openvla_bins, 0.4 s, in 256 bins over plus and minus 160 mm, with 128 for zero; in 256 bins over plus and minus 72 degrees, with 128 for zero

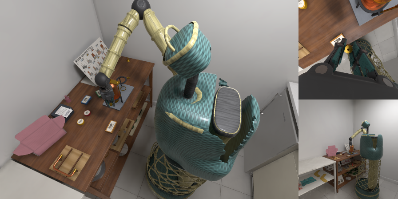R -273 26 1094, 2 63 78, 92 -31 23, 21. Base. Camera 1091, -1 -62 -78

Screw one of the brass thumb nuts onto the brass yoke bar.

140 52 129 127 112 109 0 128 128 128
